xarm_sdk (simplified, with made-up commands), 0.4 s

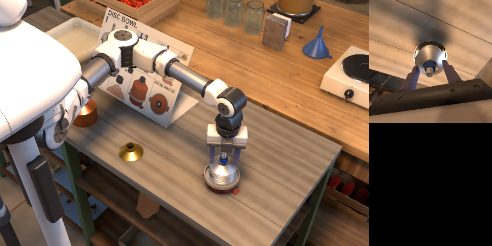R 624 -280 113, 0 1 -100, 56 -83 -1, 58. Base. Camera -151 -725 1087, 58 44 -68, 62 -79 1
arm.set_servo_cartesian([623.8, -279.7, 112.8, -179.4, -0.5, 33.9])
arm.set_gripper_position(449)
base.move(0.0, 0.0, 0.0)

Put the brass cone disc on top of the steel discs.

arm.set_servo_cartesian([623.6, -279.7, 125.0, -179.4, -0.5, 33.8])
arm.set_gripper_position(448)
base.move(0.0, 0.1, 0.0)
